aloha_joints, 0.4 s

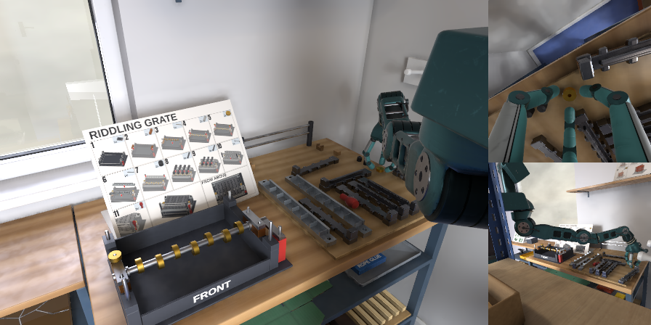R joints 25 68 31 -11 -61 -163, 673 -294 36, -1 0 -100, -77 64 0, 39, tips 0 -28 152, 24 14 152, -24 14 152. Torso joints 520. Base. Camera -205 324 562, 87 -15 -46, -18 -98 -1
[0.432, 1.192, 0.533, -0.192, -1.057, -2.847, 0.26, 0.000, -0.028, 0.152, 0.024, 0.014, 0.152, -0.024, 0.014, 0.152, 0.520, 0.000, 0.000, 0.000]

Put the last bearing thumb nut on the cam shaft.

[0.432, 1.194, 0.481, -0.198, -1.005, -2.835, 0.26, 0.000, -0.027, 0.152, 0.024, 0.014, 0.152, -0.024, 0.014, 0.152, 0.520, 0.000, 0.000, 0.000]
